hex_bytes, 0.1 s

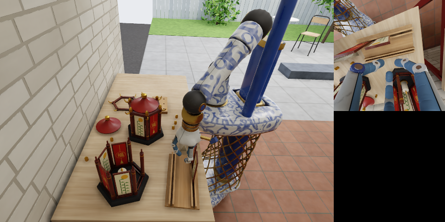R 98 578 491, -1 100 1, -75 0 -66, 28, tips 0 -22 146, 19 11 147, -19 11 147. Base. Camera 765, 3 60 80, 100 -4 0

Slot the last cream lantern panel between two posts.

800800800800800800CE18008008008008008008008008007FA7F87FD
